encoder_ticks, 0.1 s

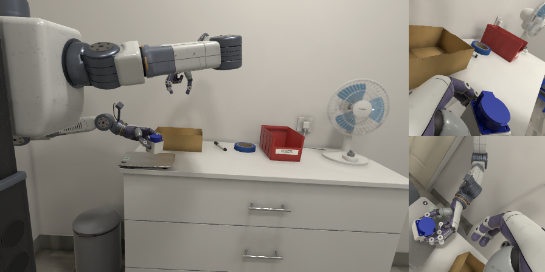R joints 119 68 -108 88 -44 89 99, 483 -349 298, 7 1 -100, -20 98 0, 54, tips 15 12 124, 24 81 125, 6 81 125, -10 41 66, -22 39 60. L joints 40 6 -72 93 46 -32 63, 397 -267 77, -41 -76 -50, -87 49 -3, 51, tips 16 -13 124, 23 -80 125, 6 -77 126, -10 -43 56, -22 -41 51. Torso joints 678. Camera -580 -533 371, 97 6 -24, 8 -100 6
3397,2824,817,3048,1548,3066,3173,54,15,12,124,24,81,125,6,81,125,-10,41,66,-22,39,60,2498,2118,1231,3111,2568,1684,2768,51,16,-13,124,23,-80,125,6,-77,126,-10,-43,56,-22,-41,51,678

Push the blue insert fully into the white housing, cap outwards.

3403,2812,822,3005,1542,3101,3158,53,15,13,124,24,81,125,6,81,125,-10,40,65,-22,39,60,2482,2119,1222,3100,2562,1704,2757,36,17,-30,122,23,-69,124,6,-71,124,-10,-43,56,-21,-42,52,678
